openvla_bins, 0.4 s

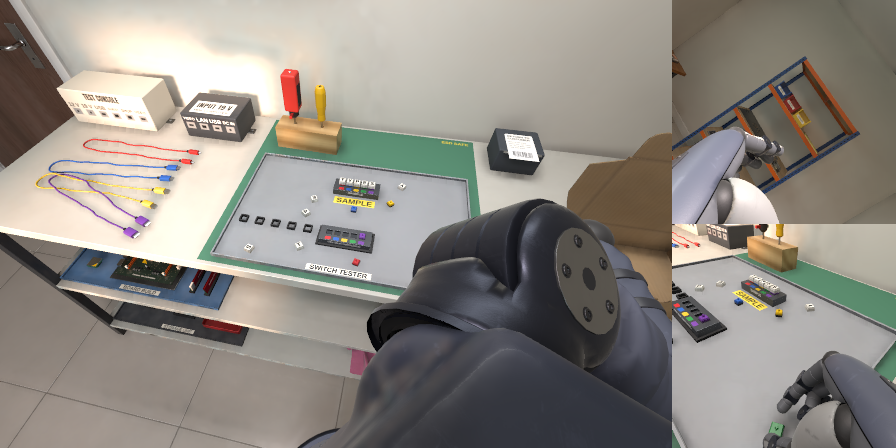R 280 78 706, -51 66 56, -29 -74 61, 11, tips 15 28 125, 15 65 125, 7 44 74, -9 41 65, -22 39 59. L -600 42 74, -61 -68 40, 79 -46 42, 96, tips 15 12 123, 21 -106 124, 4 -106 125, -13 -107 122, -28 -104 102. Base. Head -52 50. Camera 1480, 0 -64 -77

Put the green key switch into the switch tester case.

128 135 138 128 128 128 16 127 133 127 128 125 127 128 128 128 128 128 128 128 128 128 128 128 128 128 128 128 255 128 128 128 128 128 128 128 128 128 128 128 128 128 128 128 128 128 128 128 128
